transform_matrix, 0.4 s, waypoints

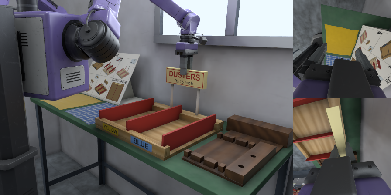R 471 -410 205, 0 -1 -100, 93 -38 0, 25. L 540 334 251, 0 0 -100, 92 -40 0, 94. Base. Camera -526 -658 349, 89 38 -25, 40 -92 2
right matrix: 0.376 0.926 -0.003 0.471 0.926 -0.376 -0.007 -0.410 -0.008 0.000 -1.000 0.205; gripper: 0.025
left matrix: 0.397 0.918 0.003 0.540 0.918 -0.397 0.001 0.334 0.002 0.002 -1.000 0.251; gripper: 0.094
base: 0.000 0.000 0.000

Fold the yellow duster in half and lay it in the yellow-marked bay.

right matrix: 0.376 0.927 -0.004 0.471 0.926 -0.376 -0.007 -0.410 -0.008 -0.001 -1.000 0.204; gripper: 0.036
left matrix: 0.397 0.918 0.002 0.541 0.918 -0.397 0.001 0.334 0.002 0.002 -1.000 0.251; gripper: 0.031
